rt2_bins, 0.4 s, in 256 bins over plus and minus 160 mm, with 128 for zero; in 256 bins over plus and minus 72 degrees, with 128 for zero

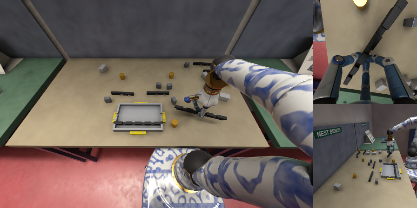R 304 -60 939, -2 -1 -100, 96 -28 -1, 8, tips 0 -17 147, 6 7 143, -6 7 143. Base. Head 0 55. Camera 12 151 1416, 57 0 -82, 0 -100 0

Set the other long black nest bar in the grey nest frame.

0 133 208 128 128 129 138 255 128 129 127 129 128 128 127 127 128 128 128 128 128 128
